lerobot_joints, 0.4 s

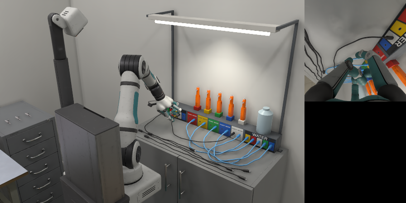R joints -33 24 101 -33 50 91, 599 227 80, 36 -27 -89, 71 -54 45, 39, tips 0 28 100, 14 -5 146, 16 22 108, -16 22 108, -14 -4 147. Torso joints 528. Base. Camera -586 -856 875, 63 67 -39, 72 -70 -3
{"j1.pos": -33.3, "j2.pos": 24.1, "j3.pos": 100.6, "j4.pos": -33.4, "j5.pos": 50.2, "j6.pos": 91.4, "grip.pos": 25, "thumb_x.pos": 0.0, "thumb_y.pos": 28.3, "thumb_z.pos": 100.2, "index_x.pos": 13.7, "index_y.pos": -4.5, "index_z.pos": 146.4, "middle_x.pos": 16.1, "middle_y.pos": 21.7, "middle_z.pos": 108.1, "ring_x.pos": -16.1, "ring_y.pos": 21.8, "ring_z.pos": 108.0, "little_x.pos": -14.0, "little_y.pos": -4.4, "little_z.pos": 146.7, "t1.pos": 528.4, "forward.pos": 0.0, "left.pos": 0.0, "turn_left.pos": 0.0}

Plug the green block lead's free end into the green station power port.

{"j1.pos": -26.9, "j2.pos": 19.8, "j3.pos": 108.1, "j4.pos": -31.6, "j5.pos": 56.9, "j6.pos": 110.2, "grip.pos": 25, "thumb_x.pos": 0.0, "thumb_y.pos": 28.1, "thumb_z.pos": 99.7, "index_x.pos": 14.1, "index_y.pos": -4.5, "index_z.pos": 145.7, "middle_x.pos": 16.2, "middle_y.pos": 21.7, "middle_z.pos": 108.8, "ring_x.pos": -16.2, "ring_y.pos": 22.0, "ring_z.pos": 108.1, "little_x.pos": -13.7, "little_y.pos": -4.4, "little_z.pos": 146.4, "t1.pos": 528.4, "forward.pos": 0.2, "left.pos": 0.0, "turn_left.pos": 0.0}
